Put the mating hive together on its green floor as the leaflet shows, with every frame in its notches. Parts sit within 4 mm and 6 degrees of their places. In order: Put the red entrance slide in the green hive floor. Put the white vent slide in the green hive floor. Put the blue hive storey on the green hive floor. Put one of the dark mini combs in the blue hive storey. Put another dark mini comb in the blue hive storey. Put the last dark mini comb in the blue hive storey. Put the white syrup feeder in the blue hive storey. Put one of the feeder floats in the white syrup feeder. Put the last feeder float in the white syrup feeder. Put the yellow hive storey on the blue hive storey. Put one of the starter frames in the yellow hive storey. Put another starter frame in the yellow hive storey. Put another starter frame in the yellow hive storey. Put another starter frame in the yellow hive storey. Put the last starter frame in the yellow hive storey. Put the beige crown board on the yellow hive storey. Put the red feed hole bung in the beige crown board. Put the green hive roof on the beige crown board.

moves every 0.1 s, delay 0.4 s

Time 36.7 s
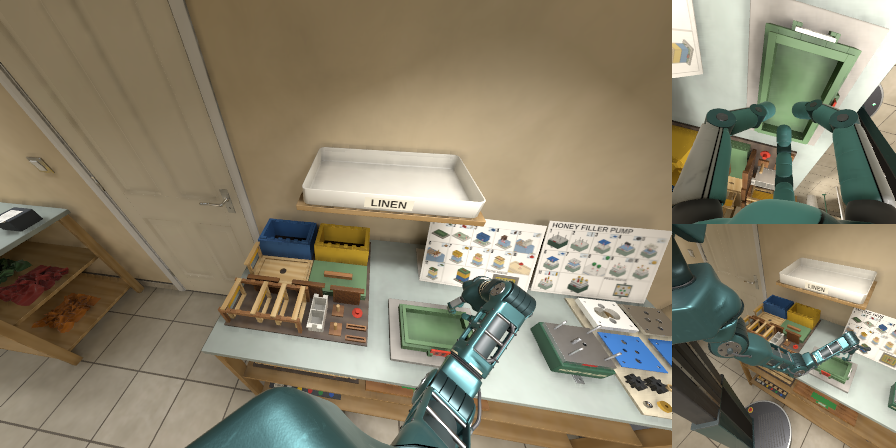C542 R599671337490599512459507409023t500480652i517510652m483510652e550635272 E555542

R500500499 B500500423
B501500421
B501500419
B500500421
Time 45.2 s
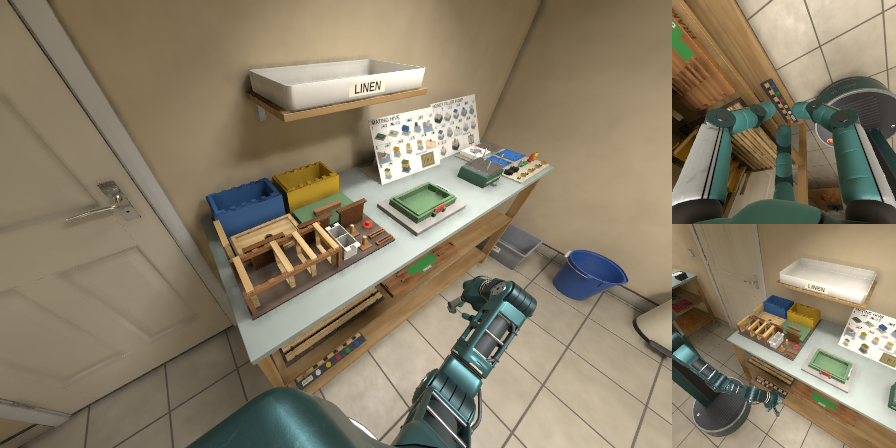C542 R599671337490599512459507409023t500480652i517510652m483510652e551634271 E555542

R458472518505489499500
R457471518505489500500
R457471518505488500500
R457471518505488499500
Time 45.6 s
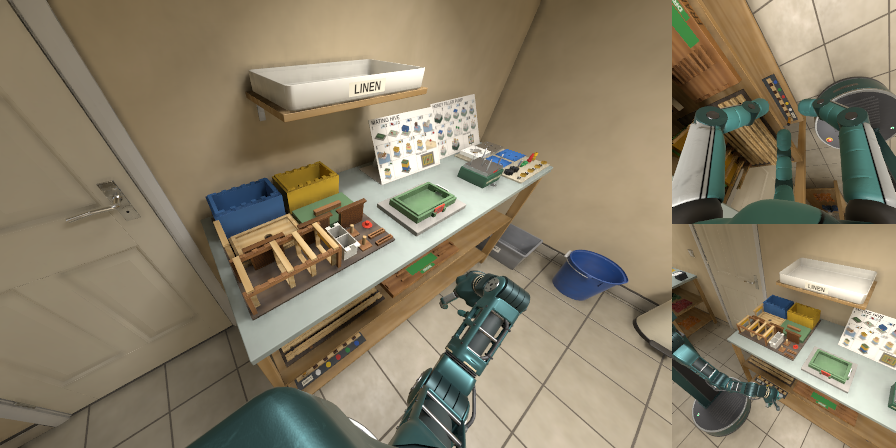C542 R591666340490598514465510407043t500469652i526515652m474515652e548636272 E555542

R456471518505489499500
R456471518505489499500
R457470519505489498500
R458471519506489498500
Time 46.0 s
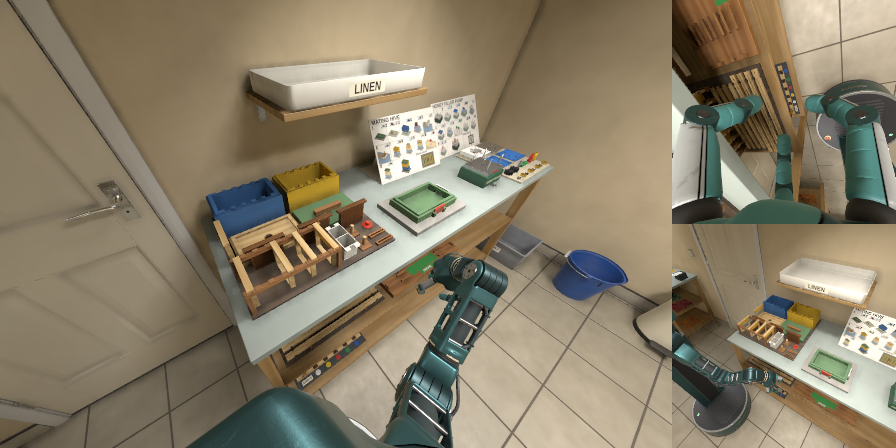C542 R573653347488597520481517403056t500463652i531518652m469518652e542637275 E555542

R457472518505489498500
R456472519505489498500
R456473520505490498500
R456474521505491498500
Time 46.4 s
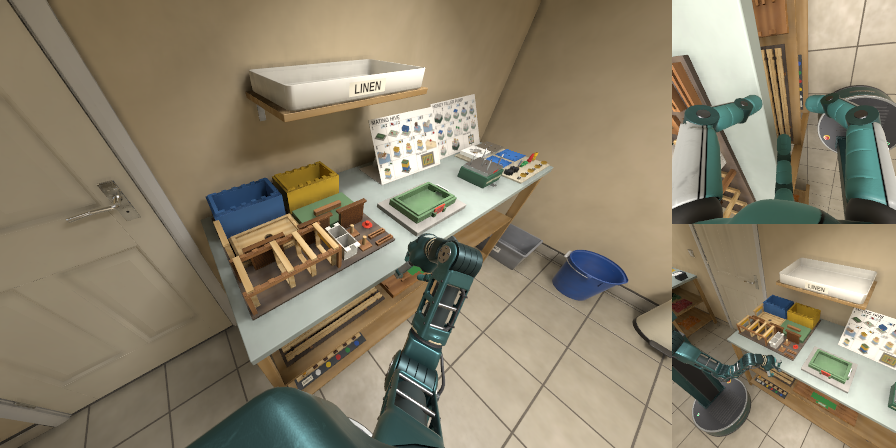C542 R554641355487596525498525403056t500463652i531518652m469518652e537635282 E555542

R456475522505491497500
R456477523505491497500
R456479524504492497500
R455480526504493496500
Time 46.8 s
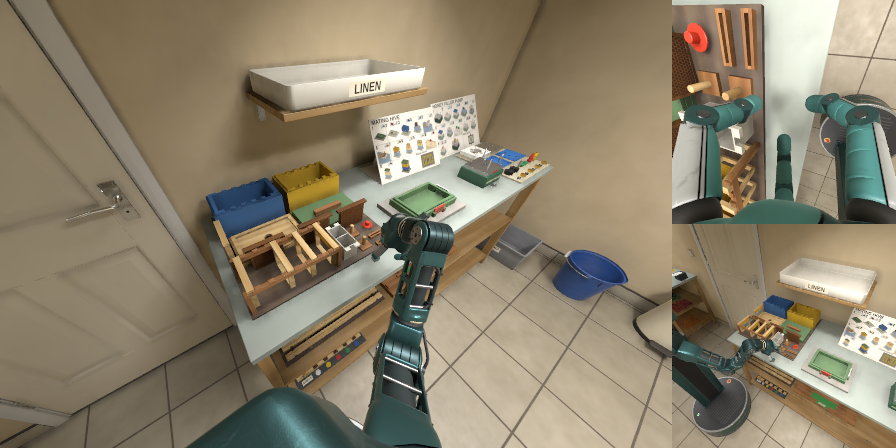C542 R535629363486594530514532406056t500463652i531518652m469518652e531631290 E555542

R454483526504493496500
R453486525503494496500
R451489524503494497500
R450491522503494497500
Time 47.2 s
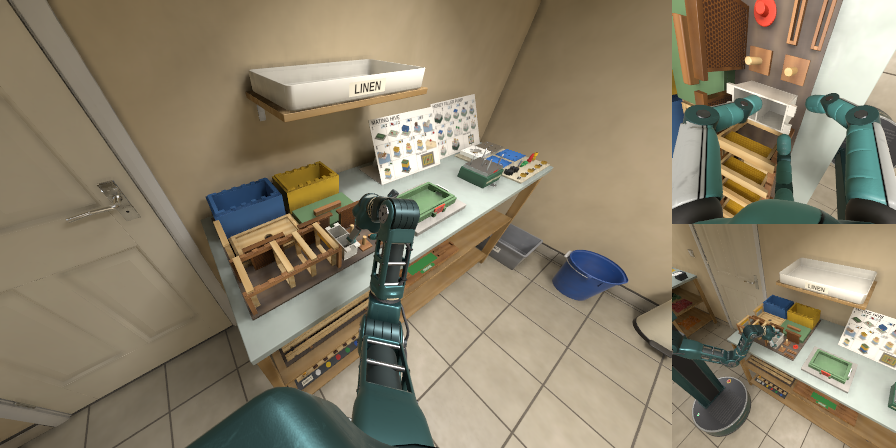C542 R516619373486593535527537411056t500463652i531518652m469518652e522625298 E555542

R449494519504495497500
R448495518504495498500
R448497517503495498500
R447498516503495498500
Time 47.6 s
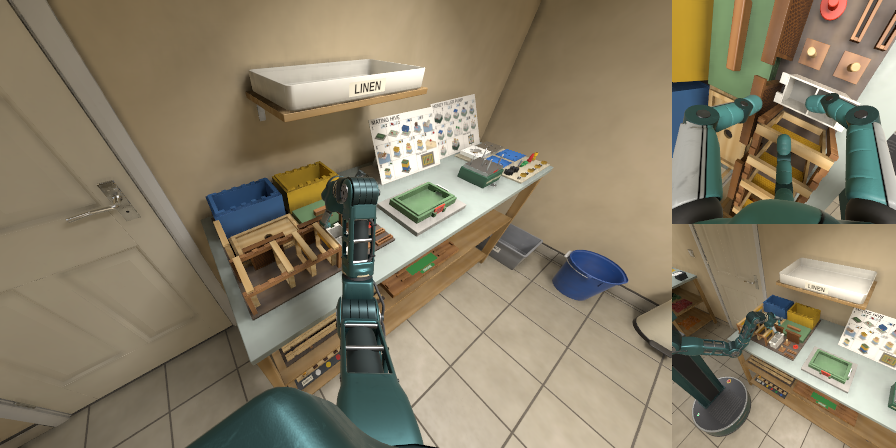C542 R496612384488592537537539416056t500463652i531518652m469518652e510617305 E555542

R447500514504496498500
R447501513504496498500
R446501513504495498500
R446500514504495498500
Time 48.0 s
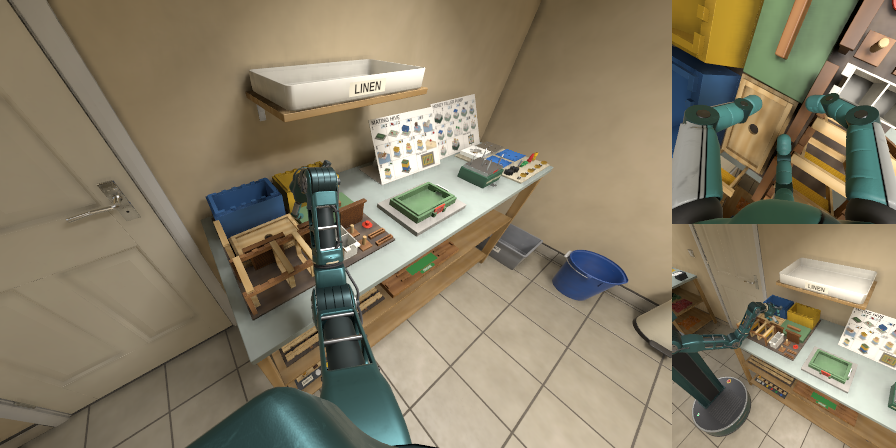C542 R474610392489591540545541421056t500463652i531518652m469518652e497611308 E555542

R447501513503496498500
R449501512503496499500
R456501511503496499500
R466502509503497499500
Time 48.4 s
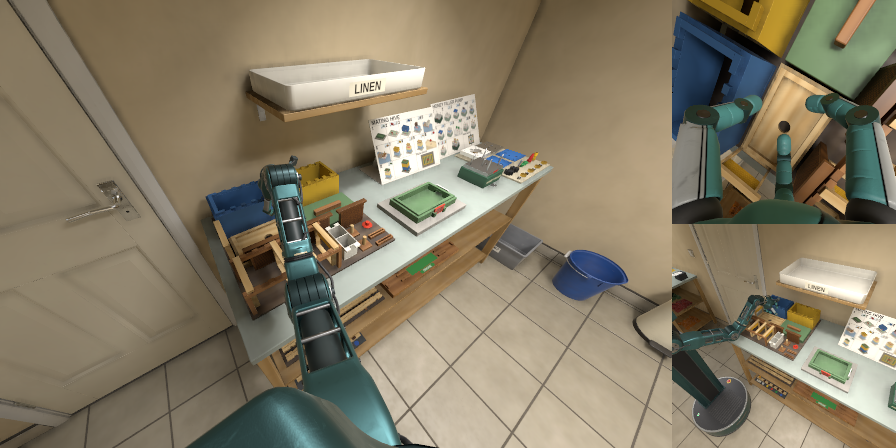C542 R451611398489589544552543426056t500463652i531518652m469518652e485604308 E555542

R480506505
R492510502
R498508501
hold
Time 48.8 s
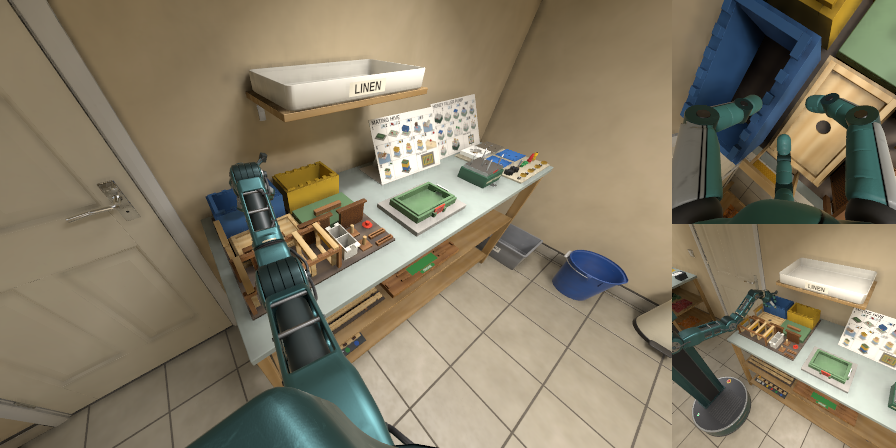C542 R429611403489588546558544431056t500463652i531518652m469518652e474591309 E555542

hold
hold
R501502501
R501505503
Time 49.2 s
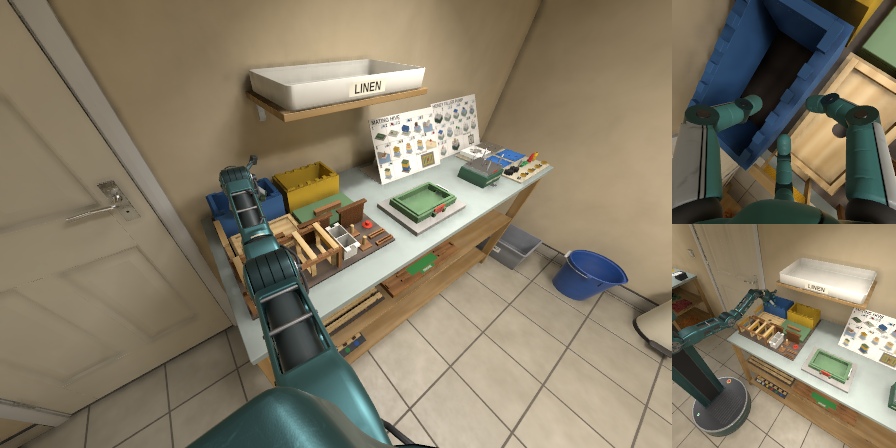C542 R424614404489587548559544432056t500463652i531518652m469518652e471588308 E555542

R501510502
R501513501
R500516500
R500516500
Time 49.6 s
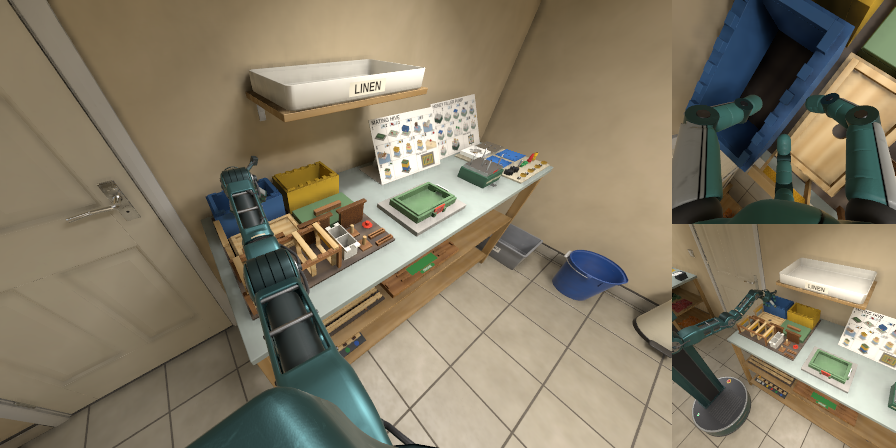C542 R424615405489587548559545432056t500463652i531518652m469518652e471588308 E555542

R500516499
R500513499
R500508500
hold
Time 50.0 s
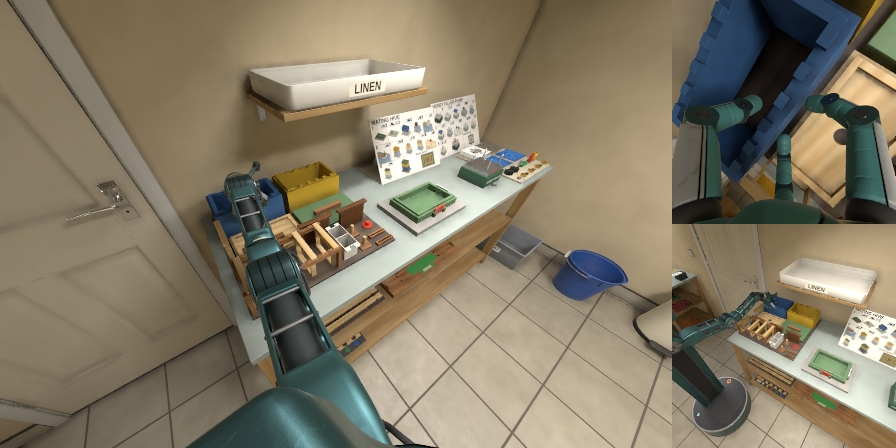C542 R424621405489587548558545432056t500463652i531518652m469518652e472589308 E555542

hold
hold
hold
Rt500510500i494496501m506496501
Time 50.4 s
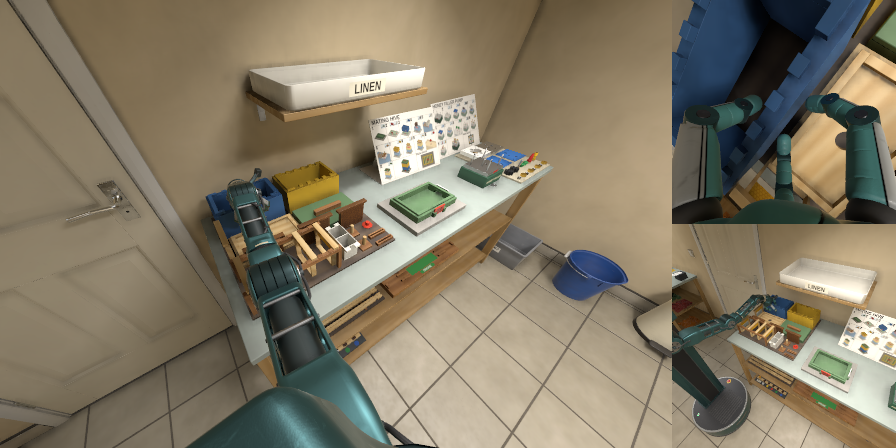C542 R424625405489587548559545432056t500463652i531518652m469518652e472591308 E555542

Rt500507503i495497502m505497502
Rt500507502i495497502m505497502
Rt500509500i493496500m507496500
Rt500513498i492495499m508495499
Rt500513498i491495499m508495499
Rt500513497i491495498m509495498
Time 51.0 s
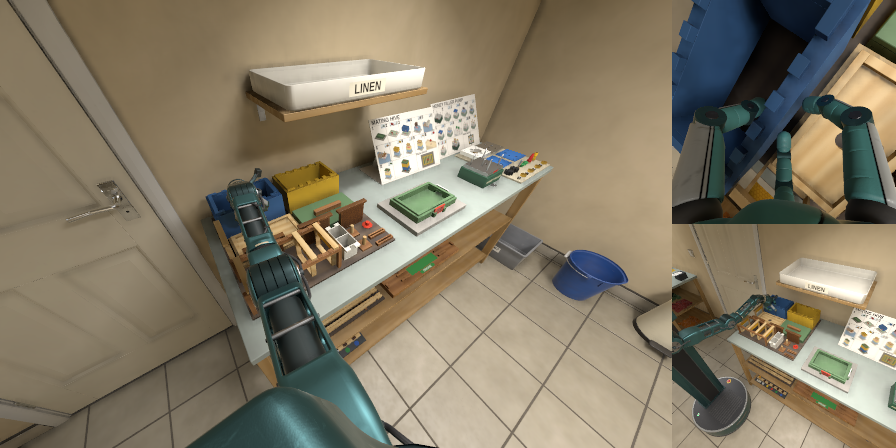C542 R424625405489587548558545432045t500470654i527516654m473516654e472591308 E555542

Rt500515496
Rt500518493
Rt500520491i492495497
Rt500521490m507495497
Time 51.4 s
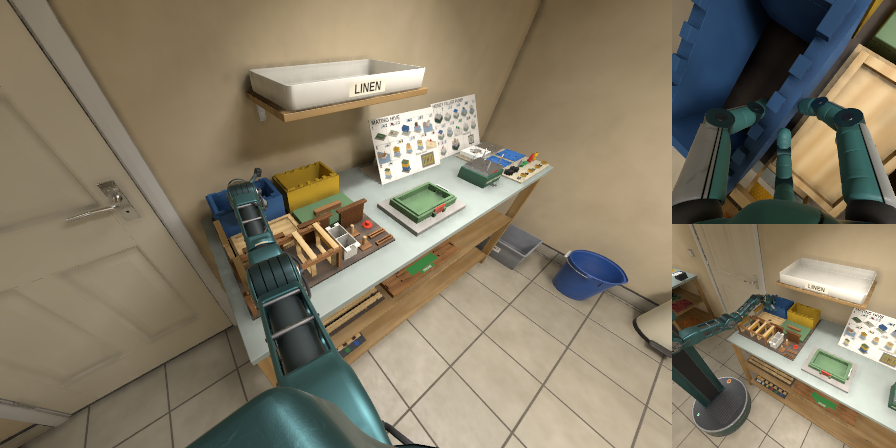C542 R424625405489587548558545432036t500475655i523513655m477513654e472591308 E555542

Ri492495497
hold
R499498502
R499491504
